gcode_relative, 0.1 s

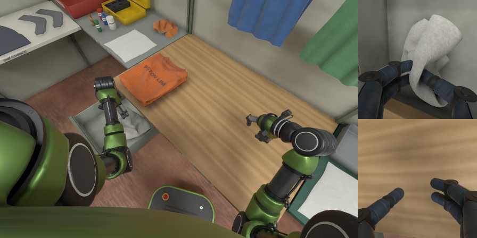R 449 -204 981, 35 7 -93, -51 -82 -26, 39, tips 0 -28 145, 12 27 146, -12 28 147. L 469 441 786, -21 -33 -92, 49 78 -39, 4, tips 0 9 142, 12 -13 146, -12 -12 146. Base. Head 15 60. Camera 97 18 1557, 48 13 -87, 26 -97 0

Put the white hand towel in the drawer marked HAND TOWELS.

T1 G91 G1 X0.0 Y0.0 Z0.0 A0.0 B0.0 C0.0 S39.0
T2 G91 G1 X3.0 Y4.9 Z-7.3 A-0.8 B0.5 C0.0 S0.0
